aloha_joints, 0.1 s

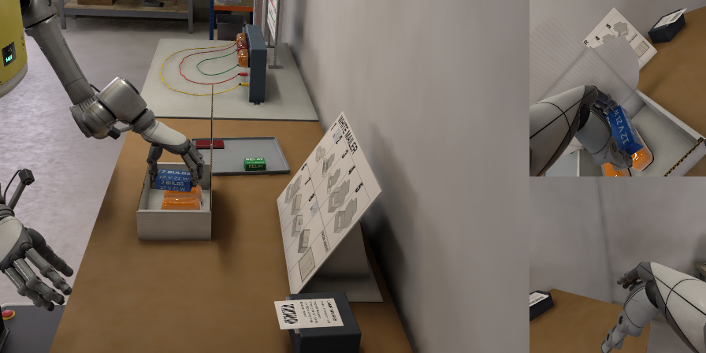R joints -45 49 -9 128 -45 -62 149, 333 -537 156, 74 -12 -67, 12 -95 30, 104, tips 9 -10 133, 25 112 135, 7 113 135, -11 113 131. L joints 26 0 -62 106 -15 -99 54, 491 -98 119, 8 9 -99, -98 18 -7, 80, tips 11 -2 134, 25 -98 136, 6 -99 136, -11 -99 131. Torso joints 817. Base. Camera 576 -1359 779, 9 89 -46, 100 -8 5
[0.453, -0.004, -1.077, 1.855, -0.270, -1.736, 0.944, 0.77, 0.011, -0.002, 0.134, 0.025, -0.098, 0.136, 0.006, -0.099, 0.136, -0.011, -0.099, 0.131, -0.782, 0.854, -0.154, 2.238, -0.778, -1.087, 2.599, 1.00, 0.009, -0.010, 0.133, 0.025, 0.112, 0.135, 0.007, 0.113, 0.135, -0.011, 0.113, 0.131, 0.817, 0.000, 0.000, 0.000]

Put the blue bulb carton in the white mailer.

[0.526, -0.078, -1.124, 1.730, -0.275, -1.810, 1.118, 0.62, 0.011, -0.021, 0.134, 0.024, -0.089, 0.136, 0.006, -0.094, 0.136, -0.011, -0.096, 0.131, -0.782, 0.854, -0.155, 2.240, -0.779, -1.088, 2.598, 1.00, 0.009, -0.010, 0.133, 0.025, 0.112, 0.135, 0.007, 0.113, 0.135, -0.011, 0.113, 0.131, 0.816, 0.000, 0.000, 0.000]
